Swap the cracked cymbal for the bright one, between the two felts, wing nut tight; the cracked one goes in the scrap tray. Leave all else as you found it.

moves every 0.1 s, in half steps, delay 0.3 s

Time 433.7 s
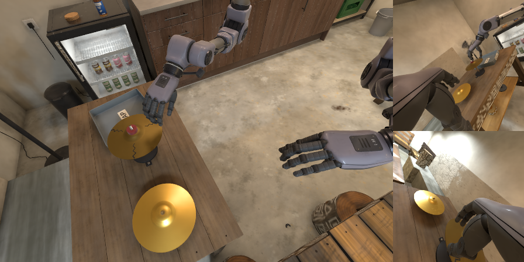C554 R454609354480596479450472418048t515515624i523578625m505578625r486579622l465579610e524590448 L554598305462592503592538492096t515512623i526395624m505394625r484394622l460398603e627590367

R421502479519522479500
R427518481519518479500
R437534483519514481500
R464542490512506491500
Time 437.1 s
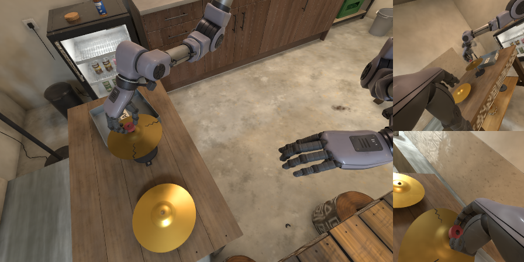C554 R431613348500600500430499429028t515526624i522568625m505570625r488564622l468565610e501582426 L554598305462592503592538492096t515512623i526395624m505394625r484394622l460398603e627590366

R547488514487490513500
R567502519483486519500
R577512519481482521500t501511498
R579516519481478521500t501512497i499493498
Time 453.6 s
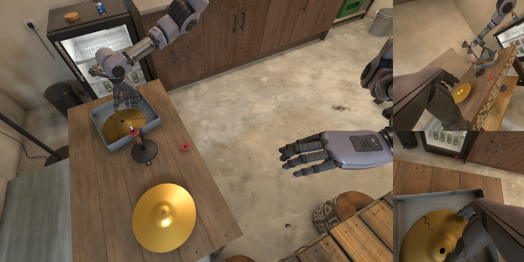C554 R402645399491581442511558580096t515488623i526601626m505606625r484607622l460602603e478568435 L554598305462592503592538492096t515512623i526395624m505394625r484394622l460398603e627590367

R502500510502500500500
R502500510
R502498510
R502498510
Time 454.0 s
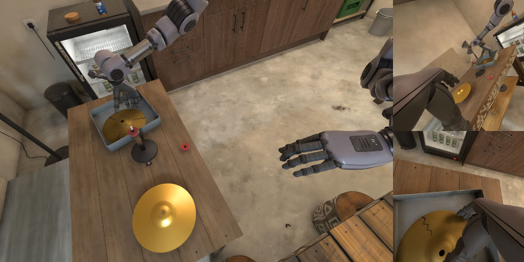C554 R402645400492583445512556582096t515488623i525601626m505606625r484607622l460602603e478567433 L554598305462592503592538492096t515512623i526395624m505394625r484394622l460398603e627590367

R502498510
R502486508
R500470504
R500454502
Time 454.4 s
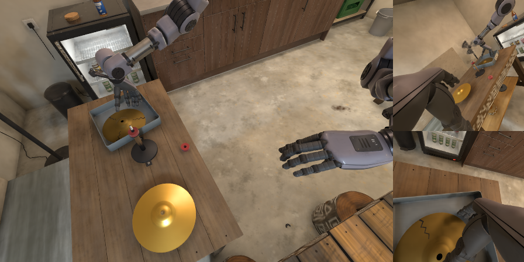C554 R403645402492583445512556582096t515488623i525601626m505606625r484607622l460602603e478568436 L554598305462592503592538492096t515512623i526395624m505394625r484394622l460398603e627590366

R500446502
R500452502
R500462502
R500480500
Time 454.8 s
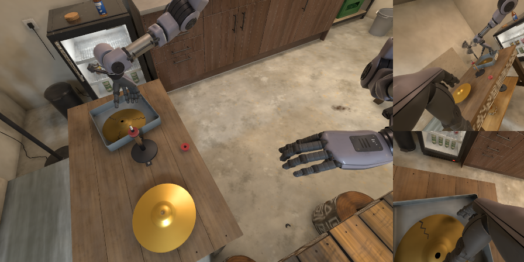C554 R403638403492583445512556582096t515488623i525601626m505606625r484607622l460602603e478568443 L554598305462592503592538492096t515512623i526395624m505394625r484394622l460398603e627590366

R500494500
hold
hold
hold
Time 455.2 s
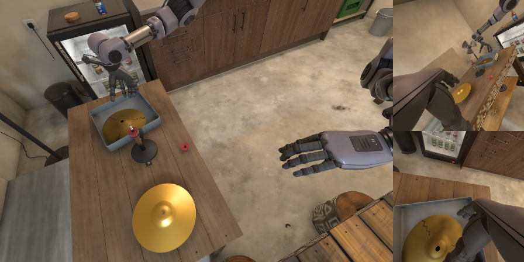C554 R403631403492583445512556582096t515488623i525601626m505606625r484607622l460602603e477567446 L554598305462592503592538492096t515512623i526395624m505394625r484394622l460398603e627590366

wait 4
R519496489496500500500t500507501i500501499m500497500r500498500l500499501
R541490476492500502500t500510501i500497499m500494500r501494500l501496502
R570488461486498501500t500513501i499494499m500491500r501491500l501493503
R586490448482498501500t499512500i499492499m500490500r501490500l502492504
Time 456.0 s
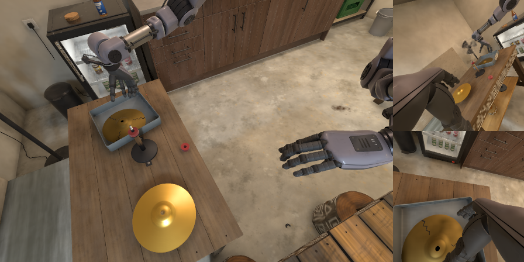C554 R404631402492582444512557581096t515489623i525601626m505606625r484606622l460602603e477567447 L554598305462592503592538492096t515512623i526395624m505394625r484394622l460398603e627590367

R593494434478498503500t499511500i499492499m500489500r501489500l501494503
R593498424474498503500t500511500i499491500m500489500r501489500l501494502
R590504418472498503500t500511500i499490500m500488500r501489500l502491502
R586508412470496503500i499489500m500488500r501489500l502490501
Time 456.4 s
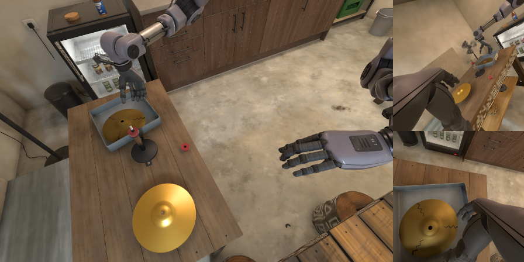C554 R421629391491575435510566574074t515505624i525592625m505594625r485594622l462592608e485572458 L554598305462592504592538492096t515512623i526395624m505394625r484394622l460398603e627590366

R580512407470496503500t500505500i499489500m500489500r501489500l502490500
R574516407472498503500t500503500i499495500m500495500r500495500l501496500
R568518405472498503500t500503500i500496500m500495500r500495500l501497500
R566518401470498503500l501497500
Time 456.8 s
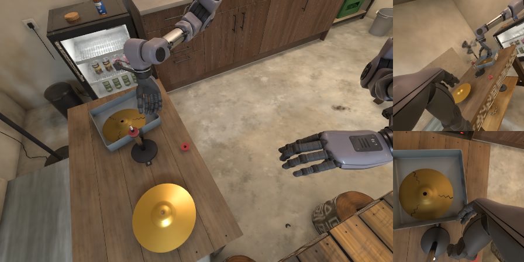C554 R439630373491560420507580559050t515515624i523579625m505580625r486581622l465580610e498581456 L554598305462592503592538492096t515512623i526395624m505394625r484394622l460398603e627590366

R561518399472498505500t500504500i500497500m500498500
R555520394472498505500t500499500i500499500l500501500
R547520388472496503500t500502500i500499500m500499500l500499500
R539522388474498503500t500500501m500500501
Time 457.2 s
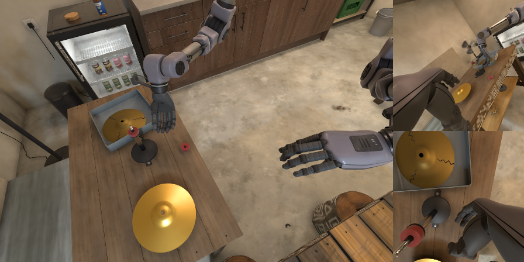C554 R453633352491542410505591542043t515518624i523575625m505575625r487576622l466576610e513588445 L554598305462592503592538492096t515512623i526395624m505394625r484394622l460398603e627590367

R522530403478498503500t500501500m500500501l500499500
R511540422486498501500m500501500
R502546450492500502500
R497542476m500500499
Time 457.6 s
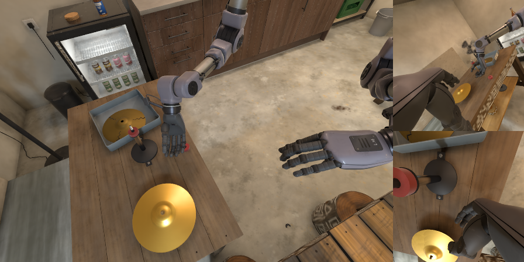C554 R462637329492524403502597524041t515519625i523575625m505575626r487576622l466576610e522589428 L554598305462592503592538492096t515512623i526395624m505394625r484394622l460398603e627590367

R498528494
hold
hold
hold
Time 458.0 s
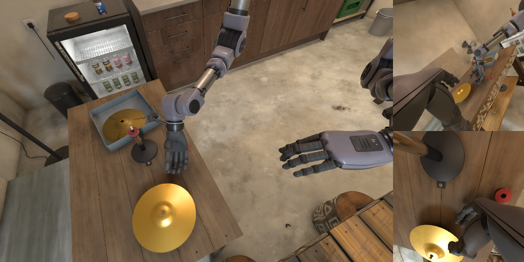C554 R462645322492520402501598520041t515519624i523575625m505575625r487576622l466576610e521588421 L554598305462592503592538492096t515512623i526395624m505394625r484394622l460398603e627590367

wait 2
R497502484
R495504466
R496502452
R496502452
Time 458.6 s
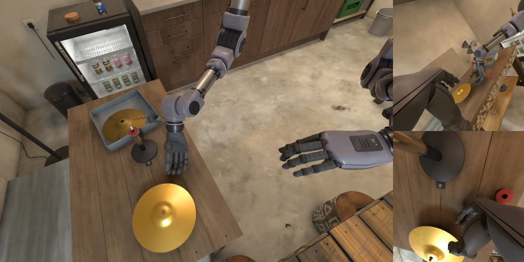C554 R462645322492521403502598521041t515519624i523575625m505575625r487576622l466576610e521587419 L554598305462592503592538492096t515512623i526395624m505394625r484394622l460398603e627590366

R496500456
R494500458502500500500
R496500458
R498500462
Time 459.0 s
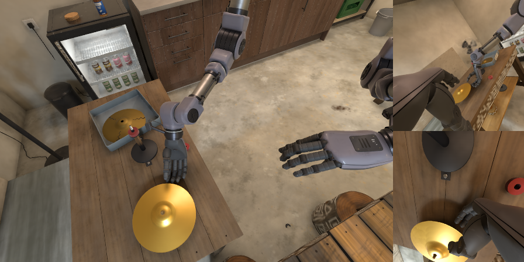C554 R461646312492521402502598520041t515519624i523575625m505575625r487576622l466576610e518583409 L554598305462592503592538492096t515512623i526395624m505394625r484394622l460398603e627590367

R499500478
R498500494
hold
hold
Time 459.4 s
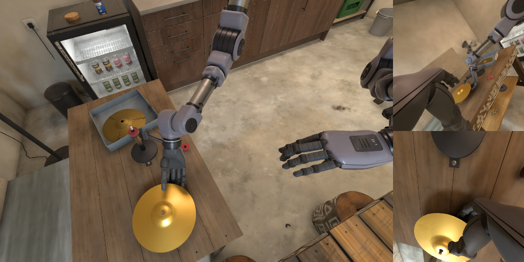C554 R461646304492521403502598521041t515519624i523575625m505575625r487576622l466576610e516579401 L554598305462592503592538492096t515512623i526395624m505394625r484394622l460398603e627590367

Rt500501500i500499500m500499500r500498500
Rt500505500i500496500m500496500r500494500l501497500
hold
Ri500496500m500496500r501494500l501497500
Rt500504500i500496500m500496500r501494500l501497500
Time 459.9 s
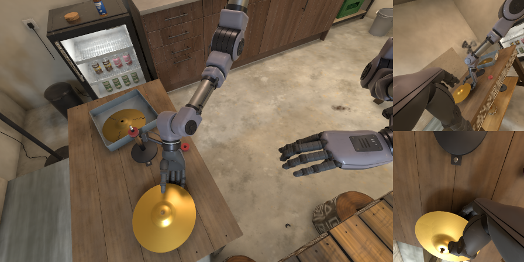C554 R461646304492521403502598521040t515519624i523574625m505575625r487575622l466576610e516579401 L554598305462592503592538492096t515512623i526395624m505394625r484394622l460398603e627590366

Ri500496500m500496500r501494500l501496500
Rt500504500i500496500m500496500r501494500
Rt500504500i500496500m500496500r501494500l501496500
Rt500504500i500496500m500496500r501494499l501495500
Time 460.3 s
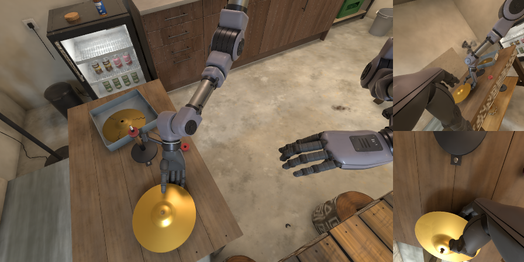C554 R461646304492521403502598521030t515525624i522569625m505569625r487567622l467572610e516579401 L554598305462592503592538492096t515512623i526395624m505394625r484394622l460398603e627590366

Rt500504500i500496500m500496500r501493499l501494500
Rt500504500i500496500m500496500r501494499l501494500
Rt500504500i500496500m500496500r500495500l501494500
Rt500504500i500496500m500496500r500495500l501494500
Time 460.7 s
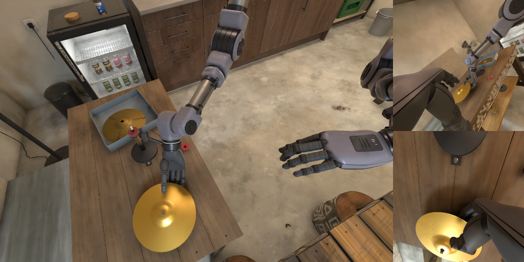C554 R461646304492521403502598521020t515529624i522564625m505565625r488560622l468567610e516579401 L554598305462592503592538492096t515512623i526395624m505394625r484394622l460398603e627590366

Rt500504500i500496500m500496500r500495500l501493500
Rt500504500i500495500m500496500l501493499
Rt500504500i500495500m500496500r500497500l501494499
Rt500505500i500495500m500496500
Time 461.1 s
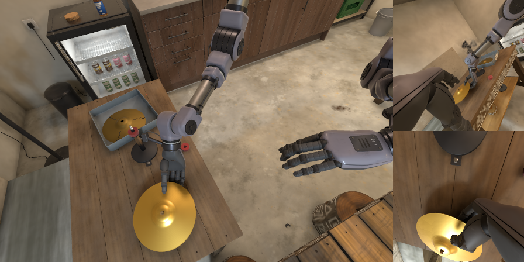C554 R461646304492521403502598521011t515534624i522559625m505560625r489555622l469560610e516579401 L554598305462592503592538492096t515512623i526395624m505394625r484394622l460398603e627590366

Rt500505500i500495500m500495500
Rt500502500m500495500
Rt500506498i500497499m500500499r500498499l500501500
Rt502517493i499491496m500498498r500497499l499500500
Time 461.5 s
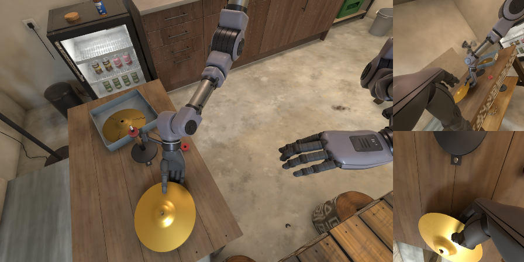C554 R461646304492521403502598521002t515538625i521554626m505555625r489552622l471553609e516579401 L554598305462592503592538492096t515512623i526395624m505394625r484394622l460398603e627590366

Rt503528487i499486494m500496497r500496498l500499500
Rt504530485i499484492m500494497r500495498l500499500
Ri499483492m500494497r500494497
R500500500498500500500i499482491m500494497l500498500
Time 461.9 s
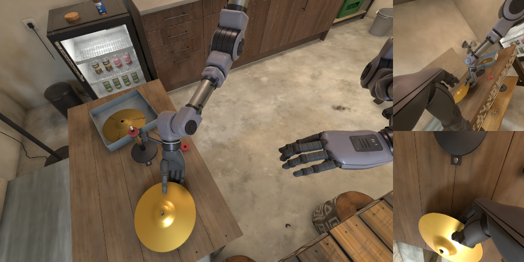C554 R461646304492521403502598521000t515540624i521553626m505553624r489551622l470554609e516579401 L554598305462592503592538492096t515512623i526395624m505394625r484394622l460398603e627590366

R500502500488500501500
R500502500478498503500r500495498
R500500500472498507500
R500500500468500509500
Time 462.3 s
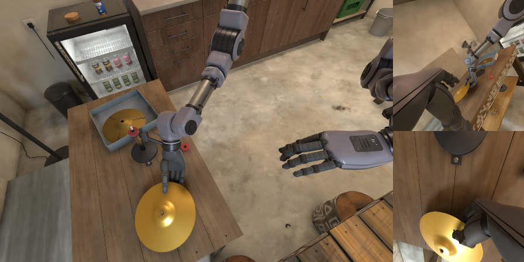C554 R461646304492520402502598520000t515541623i521553625m505552624r489551622l471553609e516579402 L554598305462592503592538492096t515512623i526395624m505394625r484394622l460398603e627590366

R502498498468500509500
R500494498468498509500
R496482498468498509500
R496472496470498509500
